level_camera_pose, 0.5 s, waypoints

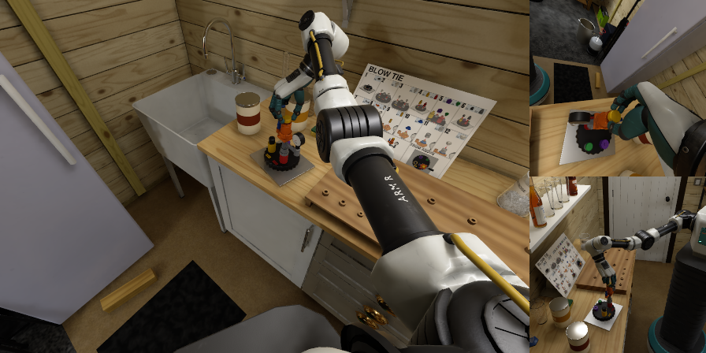R 66 411 609, 0 100 0, -98 0 -19, 23, tips 16 25 124, 24 62 126, 6 64 125, -10 40 66, -21 39 60. Base. Head -21 48. Camera 1548, 0 75 67, 100 0 0
R517603402500600500402500481023t500500500i500500500m500500500r500500500l500500500 B500500500 E500500

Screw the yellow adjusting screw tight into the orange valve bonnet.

R517603402500600500401500516006t501513498i498495498m500494499r500500494l501500495
